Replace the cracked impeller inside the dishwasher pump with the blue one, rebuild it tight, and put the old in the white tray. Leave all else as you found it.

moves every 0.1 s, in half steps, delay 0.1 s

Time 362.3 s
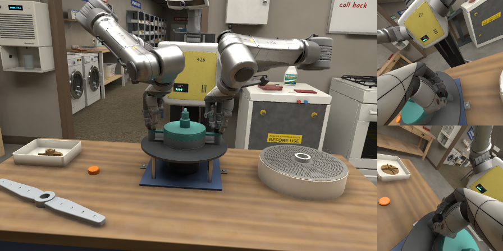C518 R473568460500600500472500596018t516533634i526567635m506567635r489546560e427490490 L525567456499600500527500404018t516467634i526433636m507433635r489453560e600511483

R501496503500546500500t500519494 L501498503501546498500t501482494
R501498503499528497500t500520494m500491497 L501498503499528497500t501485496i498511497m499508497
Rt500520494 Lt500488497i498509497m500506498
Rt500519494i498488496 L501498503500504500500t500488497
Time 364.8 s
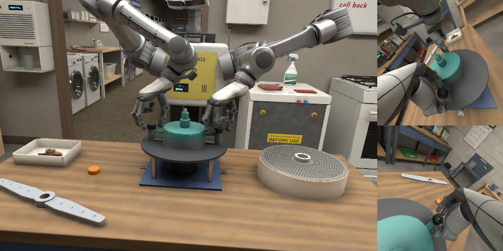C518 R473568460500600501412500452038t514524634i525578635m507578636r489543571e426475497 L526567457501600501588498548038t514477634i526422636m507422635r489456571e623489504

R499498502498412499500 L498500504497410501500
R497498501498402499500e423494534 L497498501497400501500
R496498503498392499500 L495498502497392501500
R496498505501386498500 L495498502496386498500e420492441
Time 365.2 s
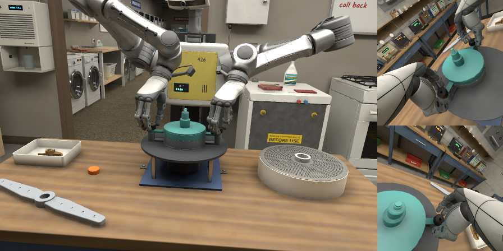C518 R473568460499600500464500407038t514524634i525578635m507578636r489543571e411473504 L526568457499600501537499593038t514477634i526422636m507422635r489456571e621495500

R496498503501386498500e390526549 L496496500497384496500
R496498500499392497500 L497496501499390497500
R496500503500412496500 L499498502499412497500
R499498502500436496500e447530523 L501498503500434496500
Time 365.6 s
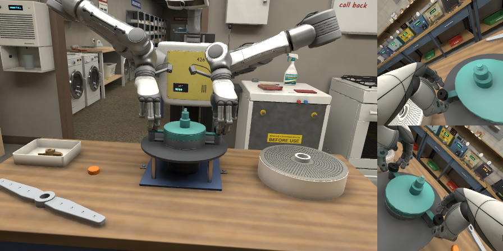C518 R473568460498600500537501407038t514524634i525578635m507578636r489543571e392479513 L525567456498600500464499593038t514477634i526422636m507422635r489456571e603491489

R500498500499460497500 L503498504500458496500
R501498498499476497500 L503498504500476496500
R502498501 L503500504501490498500
R502498501501498498500 L501498503
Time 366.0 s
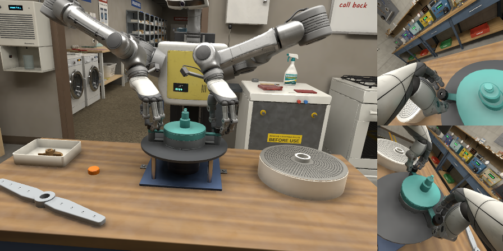C518 R473568460499600499556500417038t514524634i525578635m507578636r489543571e387482515 L525567456500600500445500584038t514477634i526422636m507422635r489456571e596490487

L501498503
hold
R501498503t500503500i500497500m500497500 Lt500498500i500503500m500502500
Rt501505500i500495500m500495500 Lt501496500i500506500m500505500
R501498503500502500500i500495500m500495500 Li500506500
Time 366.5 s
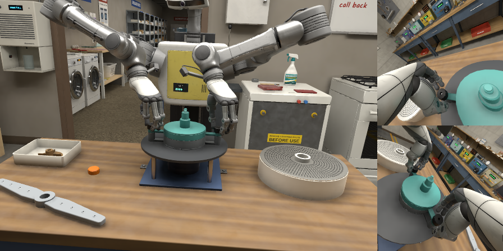C518 R473568460500600500555500417037t514524634i525577635m507577635r489543571e387482515 L525567457500600500445500584038t514476634i526423636m507422635r489456571e596490487

Rt501504500i500495500m500495500 L501498503500502500500t501496500i500506500m500505500
R501498503500502500500t501504500i500495500m500495500 Li500506500m500505500
R501498503500502500500t501504500i500495500m500495500 L501498503500502500500t500497501i500506500m500505500
R501498503500504500500t501504500i500495500m500495500 L502500501500502500500t500497501i500506500m500505500
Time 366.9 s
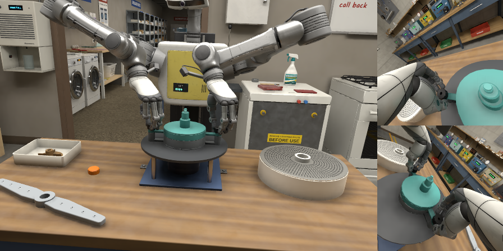C518 R473567460500600500554500416023t515530634i525570636m507570636r489543571e387481515 L525567457500600500446500584025t515471634i526431636m507430635r489456571e596490487

R501498503500506500500t500499500i500494500m500495500 L501500503500506500500t501496500i499501499m500505500
R501500503500512500500t500503499i500498499m500498499 L501498503500512500500m500505500
R501500503500526500500t502518495i499492497m500492496r500500499 L501498503500526500500t501489497i499508498m499504498e521502508
R502500505501544503500t504533488i497486494m499486493r500500497 L501500503500546500500t502476493i498516496m499510495r500500497
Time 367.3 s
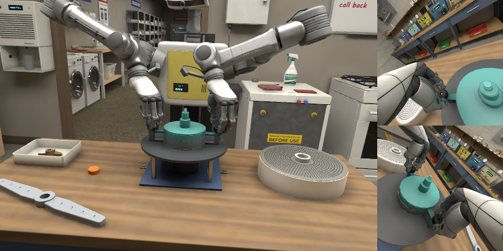C518 R473567460500600500550500414021t515530634i526567636m507567636r489543571e388481515 L525567456500600500450500586021t515470635i526432636m507433636r489456571e597490487

R503498504501572503500t505539483i497481493m499482491 L501500503499574502500t503471490i498518495m499512494
R504498502499596502500t504537483r500500497e584468459 L501500503501596503500t503469488i497518493m500513493r500500497e593526543
R504498502499608502500t504537483i496480492m500482491r500500497 L501498503501606503500t504466486i496520492m500514493r500500497
R504498502499610502500t504537483r500500497e611480449 L499498502501608503500t504463484i495522491m500516492r500500497e585518554
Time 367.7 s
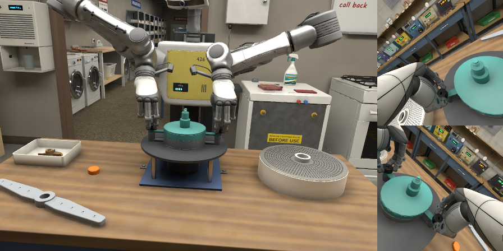C518 R473568460500600500497500400017t516533634i528566635m506566635r489543567e403474508 L526567457501600501504499600017t516467634i527434636m506435634r489456568e615494495

R504498502501610503500t504537483r500501497 L498498504499610502500t504463483r500500497
R504498502501606503500t505538482r500501497 L498498504499606502500t504464484r500499497
R504498502499594502500t505538482r500501497 L498500504501594503500t503466485i494521491m500515492r500499497e514470527
R502498501500584500500t505538482r500501497 L498498504502584501500t504464484i493523491m500517492r500499497
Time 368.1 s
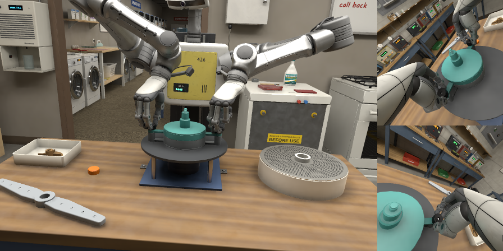C518 R473568460500600500429500429017t516533634i527567635m508566635r489544563e421473499 L526567456501600500571500570016t516466634i528434636m506435635r489456564e624492504

R502498501500576500500t505538483e552516474 L498498504502574501500t504464484i494523490
R502498501502570501500t505538483r500501498 L498498504500566500500t503465484i495525490r500499498
R503498499500556500500t505538482r500502499 L498498504500556500500t503465484
R503498499500540500500t505538483 L497498505500540500500t503465484r499499499
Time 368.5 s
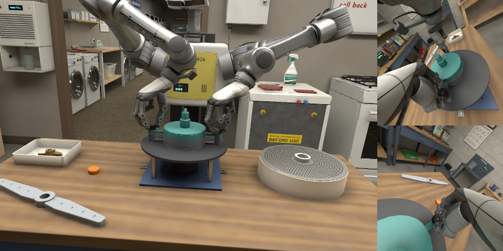C518 R473568460499600500404500473018t516533634i527566635m508567635r489546560e430476495 L526567456500600500596500528016t516466634i528433636m506434635r489455561e622488503

R501498503500524500500t505538483i496482493 L497498505500524500500t503465484
Rt505537483m497479490 Lt503464484m500516492r500499500
Rt505537483 L499498506t503464484
Rt505537483 Lt503464484
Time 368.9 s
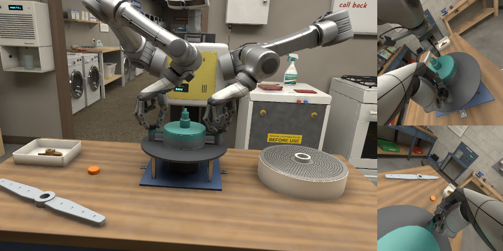C518 R473568460499600500401499486017t516534634i527566635m507568635r489547560e431477494 L526567456499600500599501514016t516466634i528433636m506435635r489454560e622490502

Rt505537483 Lt503464484i493525489
R500498504501522498500t505537483m500480490 L499498506501522498500t503464484
R498498504501562498500t505537483 L499498506500562496500t503464484e486564460
R498498504500580500500t505536483 L501498503501580498500t503464484
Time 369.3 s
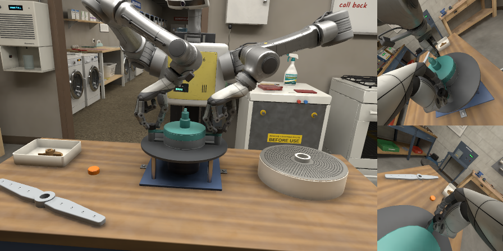C518 R473568460500600500400500491016t516534634i527566635m505567635r489547560e431478494 L525567456499600500600501509018t516467634i522432636m507434635r489453560e622491502

R500498504502554501500t505537483 L501498503502554501500t503464484
Rt505537483 L500498504502522501500t502464484
Rt505537483 Lt502464484
Rt505537483 Lt502464484
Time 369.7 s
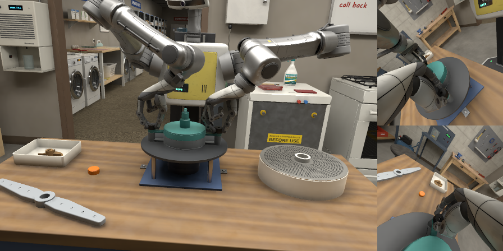C518 R473568459500600501403500526016t516534634i527565635m505567635r489547560e433482492 L525567456499600500596501473017t516467634i520431636m506435635r489453560e619501496

R500498504500520500500t505537483 L501498507499516497500t501464484
R500498504500562500500t505537483e503524488 L501498507499558497500t501464484e457524461
R500498504500582500500t505537483 L501498507501580498500t500464484
R499498506500556500500t505536483 L501496507501556498500t500465484i502528488m500514492
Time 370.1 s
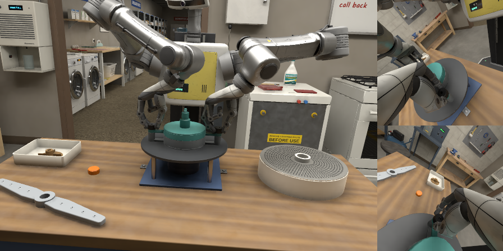C518 R473568459500600500413500550015t516534634i527564635m505568635r489547560e433484491 L525568456499600500587501450016t516467634i519431636m506437634r489453560e613505490

R502496510t505536483m500478489 L504496511t500465484m500511493
Rt505536483i496487495m500477489 L507496512499504497500t499465484m500508495
Rt505536483m501477489 Lt499465484i503528489m500508496
Rt502523492i498492497m503486494 Lt498478492i503520493m500505498
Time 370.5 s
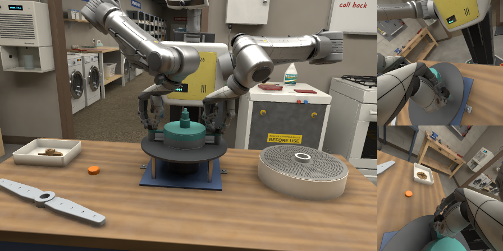C518 R472568459500600500422500563014t516534634i526562634m502568635r489547560e432485490 L524568455499600500577501437014t516466634i518432636m506440633r489453560e611506489

Rt500504499i500499499m501498499 L508494511t500496499i500503499m500501499
Rt500499500i501500500m500501500 Lt500501500i498500500m500499500
Ri500501500 Li498500500
Rt500500499m500501500 L506496510t500500499i499500500m501499500
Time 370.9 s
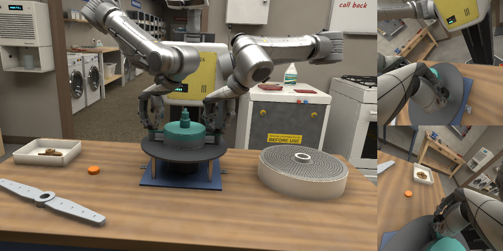C518 R472568459500600500422500563018t515532634i528563634m503570636r489547560e432485490 L525568455499600500577501437017t515468634i519430636m505439633r489453560e611506489

Ri499501500m500501500 Lt500500499i499500499m501498499
Rt500497500i499503499m500504500 Lt500503500i499497499m501494500
Rt499493500i499509499m501507500r500498504 Lt499507500i501493498m501487500r500502505
Rt498489501i499514500m502510500r500499505 Lt498510501i503491500m502482501r500501506
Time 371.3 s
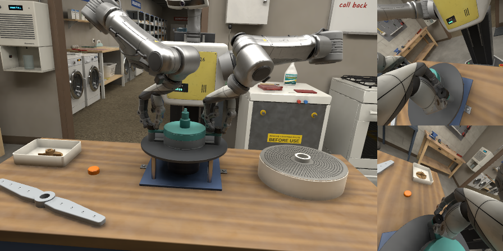C518 R473567460500600500423500563024t515530634i527567635m503572636r489547560e432485490 L525567457499600500577501436024t515471634i518428636m506434634r489453561e612506489

Rt499492500i499516500m502508500r500499506 Lt498511500i503490500m502480501r500501506
Ri498508501m502504500r500499506 Lt498509500i505490500m501487501r500501505
Ri499501501r500499505 Lt499509500i504489500m500491501r500502505
Rm501499500r500498504 Lt499508500i503491500m499494501
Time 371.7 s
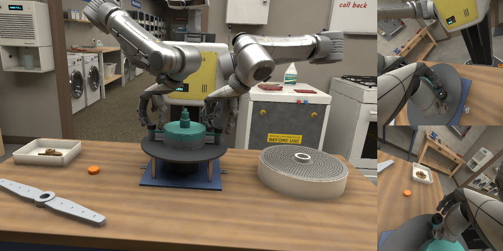C518 R473568460500600500422500563045t514521634i526583635m506581636r489545568e432485490 L526567456500600500577500436052t513483634i523415635m507414635r489456568e611506489

Lt499505500i502495500m499494501
Rt500501501 Lm499493501
hold
Lm499493500
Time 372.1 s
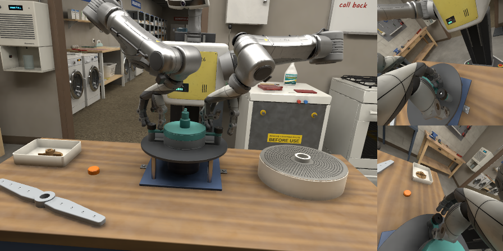C518 R473567460500600500422500563043t514521634i526580636m507580636r489543571e432485490 L526567456500600500577500436063t512489634i526409635m507412635r489457571e611506489

R496496503 L496498503m499492500
R496492503 L496492503
R498484504 L496484505m499492501
R496474503 L496472503
R495460502500496500500 L499456502500496500500e495480502
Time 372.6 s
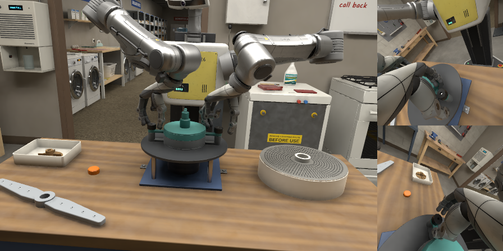C518 R473566460500600500422500563042t514522635i526580636m507580636r489543571e432485490 L526566456500600500577500436064t512489634i526409635m507409635r489457571e612505489

R488454501500488500500 L508452502500490500500m500501500e506472512
R477464502500474500500e495464520 L524464501500474500500m501504500
R462478500498458499500e490456526 L546478498500458500500m501505500
R445490498500438500500e473460529 L566490497500438500500
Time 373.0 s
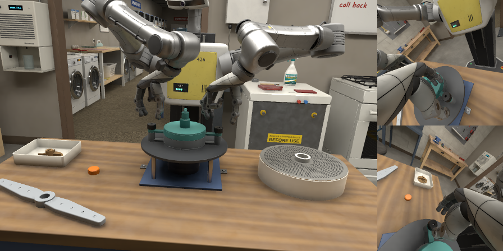C518 R470558460500600500415500553042t514522635i526580636m507580636r489543571e430476495 L529558456500600500584500446066t512489634i526409635m507406636r489457571e617499495

R435496497500424500500e451468532 L580496495500424500500
R428498498500418500500 L587498495500416500500
R426498497498416499500 L589498494500416500500
R424498496498416499500 L589498494498414499500
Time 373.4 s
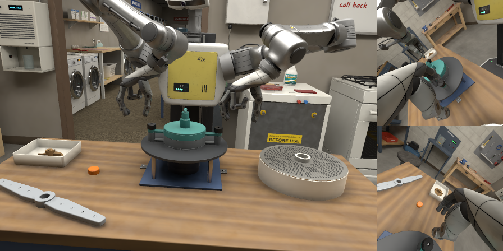C518 R459557459500600501400500509042t514522635i526580636m507580636r489543571e421471501 L544557455500600501600500490064t512489634i526409635m507409636r489457571e631496509

R424498496499416502500 L588500494499414497500
R424498496499416502500 L588500494498414499500
R424500496498414499500 L590510493500414500500
R424500496498414499500 L589526494500414500500
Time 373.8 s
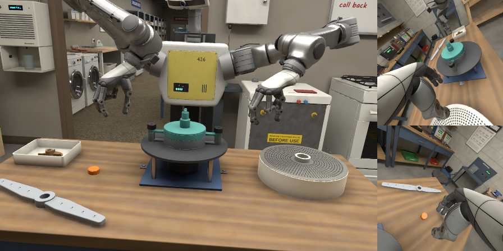C518 R442557457500600501417500444042t514522635i526580636m507580636r489543571e394470517 L565557453499600500583500556064t512489634i526409635m507409636r489457571e645494532

R426498497498416499500 L588546494499416497500
R428498496498420499500 L581562493499420497500
R433504496498426499500 L574570494499428497500e512522512
R442514496498438499500 L565568494499438497500
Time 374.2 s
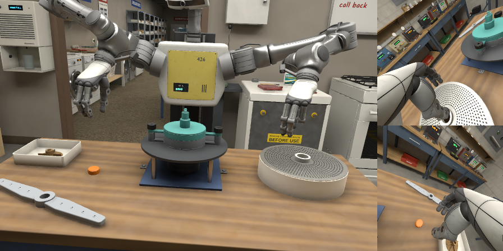C518 R427557457499600501462500407042t514522635i526580636m507580636r489543571e373479536 L582567451499600501538500593064t512489634i526409635m507409636r489457571e650499540

R454522498498452499500 L551554496499452497500
R471522499499470497500 L535538497499468497500
R484518501499484497500 L521520499498482499500
L511510501
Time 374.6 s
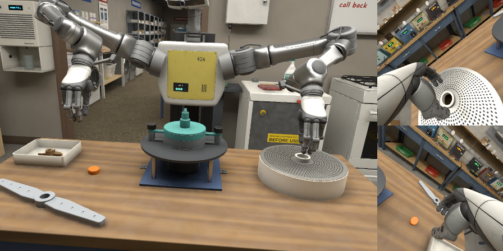C518 R419561456499600500491500400042t514522635i526580636m507580636r489543571e366484543 L591577450499600500510500600064t512489634i526409635m507409636r489457571e651501540

R497502501500498500500 L504502502500498500500
hold
hold
hold
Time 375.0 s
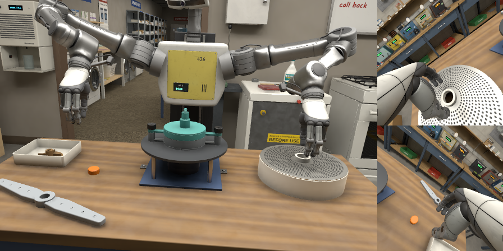C518 R419562456499600500494500400042t514522635i526580636m507580636r489543571e366485544 L593578450499600500506500600064t512489634i526409635m507409636r489457571e651502540

hold
L496508503t500499500i500501500m500501499
R501498503 L495518502t501496500i500505500m500505499
L495526502t501495500m500505500
L496526503i500505500m500505500
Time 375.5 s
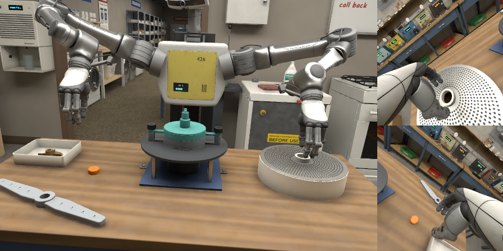C518 R419562456500600500494500400042t514522635i526580636m507580636r489543571e366485544 L592581450500600500507500600060t512487634i526411635m507412635r489457571e651503539

L498522504t501496500i500505500m500505500
L501516503t501496500i500505500m500505500
L499508502t501496500i500505500m500505500
L499504502t501496500i500505500m500505500
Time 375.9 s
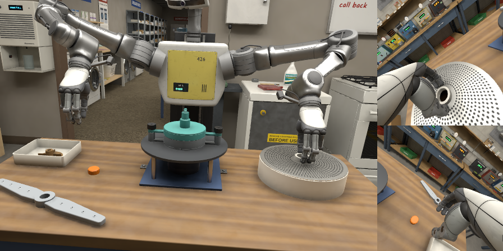C518 R419562456499600500494500400042t514522635i526580636m507580636r489543571e366485544 L592585450499600500507500600050t513483634i526417635m507417635r489457571e651504538

Lt501496500i500505500m500505500
Lt501496500i500505500m500505500
Lt500501500i500505500m500505500
Lt500499500i500501500m500501500
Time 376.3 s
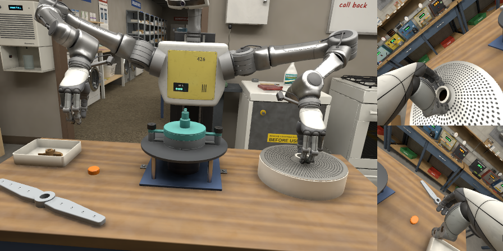C518 R419562456500600500494500400042t514522635i526580636m507580636r489543571e366485544 L592586450499600500507500600041t514480634i526423636m507423636r489457571e651505538

Lt501483497i499507498m500507497r500500499
Lt503466491i498513496m499513495r500500497
Lt505457484i497519494m499519492
Lt504459485i497520494r500500497
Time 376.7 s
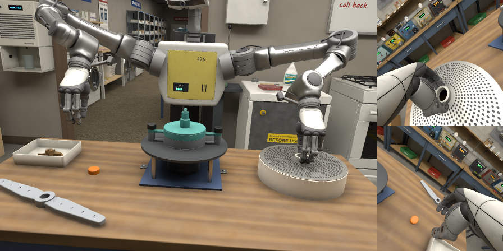C518 R419562456499600500494500400042t514522635i526580636m507580636r489543571e366485544 L592586450499600500507500600037t514477634i526424635m506424635r489457569e651505538

L499488502t504459485i498522494m499521492r500500497
L499474502t504459485r500500497
L499450502t504459485r500500497
L499430502t504459484i497522493m500520492r500499497
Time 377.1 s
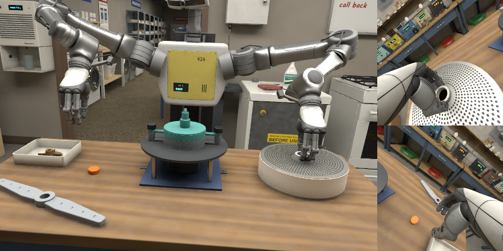C518 R419563456499600500494500400042t514522635i526580636m507580636r489543571e366485544 L592581450499600500507500600036t514477634i527424635m506425635r489457565e651503539

L489412504t504459484r500499497
L473404505t504459484r500499497
L451404505t504459484r500499498e484468483
L433410505t504459485e476466466
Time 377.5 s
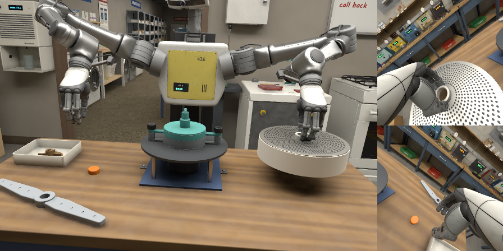C518 R419562456499600500494500400042t514522635i526580636m507580636r489543571e366485544 L587563450499600500506500600036t514477634i527424635m506425635r489455561e650498540

L419414507t504459485r500498499e471468455
L411420510t504459484e467468449
L408422511t504459484e459464442
L409424509t504459484e452462439
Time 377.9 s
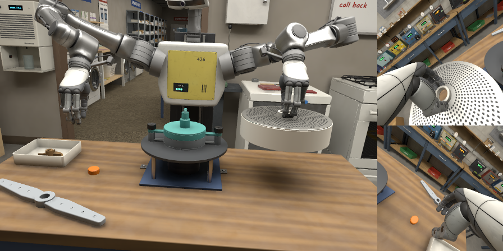C518 R419563456499600500494500400042t514522635i526580636m507580636r489543571e366485544 L571549452499600500506500600036t514477634i527424635m506425635r489453560e646493534

L411424510t504459484e447456443
L409426509500500500500t504459484
L404432511t504459484
L399442511t504459484
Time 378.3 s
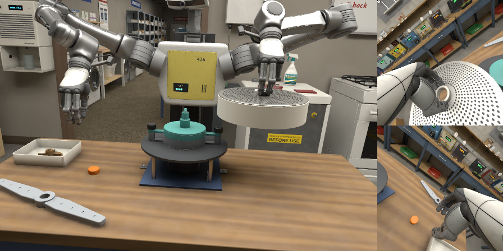C518 R419562456499600500494500400042t514522635i526580636m507580636r489543571e366485544 L550532454500600500506500600036t514477634i527424635m506425635r489453560e633481520

L393460510t503459484
L388476510500500500500t503459484e413462436
L386490511t503459484e405464439
L387496512t503459484e404470442
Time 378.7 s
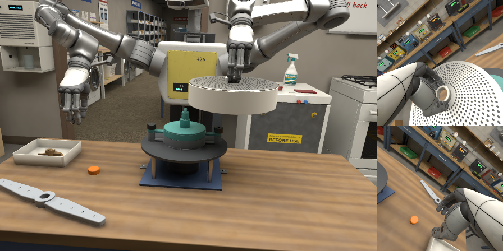C518 R419563456499600500494500400042t514522635i526580636m507580636r489543571e366485544 L527527455500600500506500600036t514477634i527424635m506425635r489453560e615473508

L389498513t503459485e402480446
L396496512t503459485e404482456
L415498510t503459485
L434502508t503459485
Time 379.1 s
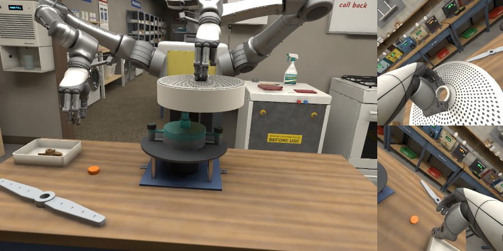C518 R418563456500600500494500400042t514522635i526580636m507580636r489543571e366485544 L507527457500600501506499600036t514477634i527424635m506425635r489453560e600470500

L459520507t503459485
L478538505t503459485
L494554504t503459485
L501560503t503459485
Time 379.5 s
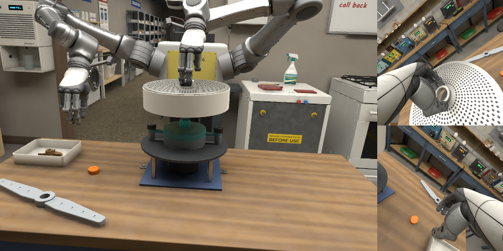C518 R418563456500600500494500400042t514522635i526580636m507580636r489543571e366485544 L499535458500600500506500600036t514477634i527424635m506425635r489453560e590472494

L503554504t503459485
L503542504t503459485e494520486
L501526503t503459485
L502514501t503459485
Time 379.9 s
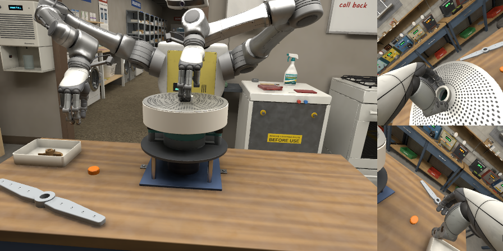C518 R418563456500600500494500400042t514522635i526580636m507580636r489543571e366485544 L499544458500600500506500600036t514477634i527424635m506425635r489453560e589476491

L504506502t503459485
Lt503459485
Lt503459485i496523493
Lt503459485
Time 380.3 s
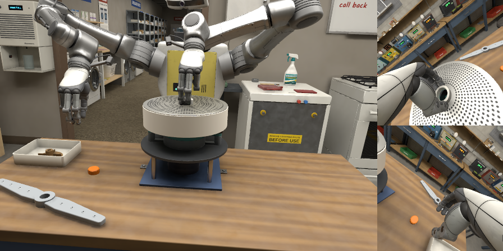C518 R418563456500600500494500400042t514522635i526580636m507580636r489543571e366485544 L499545458500600500506500600036t514477634i527424635m506425635r489453560e589477491

Lt503459485m500520493
Lt503459485
Lt502459485
L504500502t502459485
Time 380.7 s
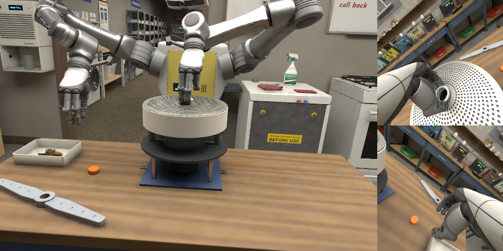C518 R418563456500600500494500400042t514522635i526580636m507580636r489543571e366485544 L499545458500600500506500600036t514477634i525424636m507424636r489453560e589477491

L505504503t502459485
L505508503t502459485
L504508502t502459485
L501510503t502459485
